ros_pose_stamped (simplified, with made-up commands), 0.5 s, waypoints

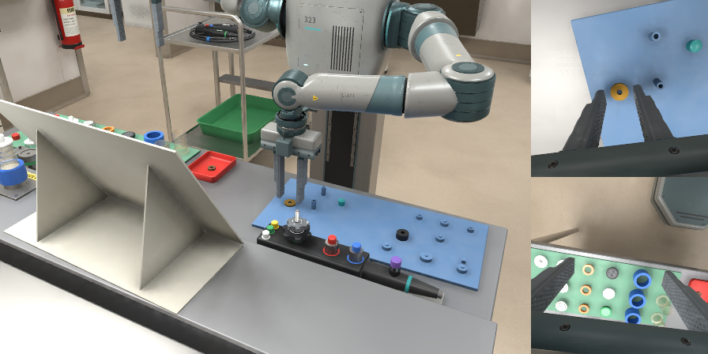R 344 -496 1131, 0 0 -100, 0 100 0, 128. L 557 74 886, 0 0 -100, 2 100 0, 40. Base. Camera 1447 462 1520, -76 -39 -52, -45 89 -1
right_pose: {position: {x: 0.3440, y: -0.4959, z: 1.1309}, orientation: {x: 0.000, y: -1.000, z: -0.001, w: 0.001}}
right_gripper: {position: 0.1280}
left_pose: {position: {x: 0.5574, y: 0.0744, z: 0.8855}, orientation: {x: 0.012, y: 1.000, z: 0.001, w: 0.001}}
left_gripper: {position: 0.0404}
base: {forward: 0.0000, left: 0.0000, turn_left: 0.000}

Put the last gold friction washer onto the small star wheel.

right_pose: {position: {x: 0.3442, y: -0.4958, z: 1.1308}, orientation: {x: 0.000, y: -1.000, z: 0.000, w: 0.000}}
left_pose: {position: {x: 0.5572, y: 0.0746, z: 0.8712}, orientation: {x: 0.013, y: 1.000, z: 0.000, w: 0.001}}
base: {forward: 0.0000, left: 0.0001, turn_left: 0.000}
